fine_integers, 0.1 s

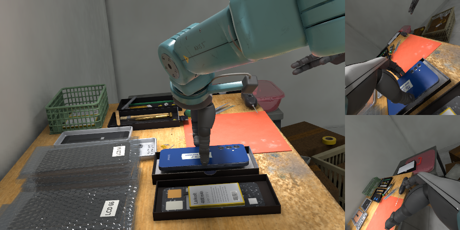R 447 -24 121, 43 87 -24, 82 -49 -30, 96, tips 15 -12 123, 21 106 124, 4 106 125. L 464 366 43, 1 -1 -100, -68 74 -2, 59, tips 14 -9 125, 21 -82 126, 5 -84 125. Camera 41 855 330, 67 -66 -32, -72 -69 -8
44746,-2394,12141,-18327,-7716,-11790,9600,1502,-1199,12308,2122,10561,12426,404,10631,12534,46368,36564,4305,-11419,29252,-251,5882,1443,-912,12481,2143,-8151,12557,456,-8436,12536

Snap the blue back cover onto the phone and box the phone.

44740,-2389,12173,-18324,-7716,-11793,9600,1500,-1198,12308,2123,10560,12426,403,10630,12534,46358,36547,3402,-11390,29252,-246,4419,1601,-2524,12364,2108,-6911,12409,433,-7985,12481
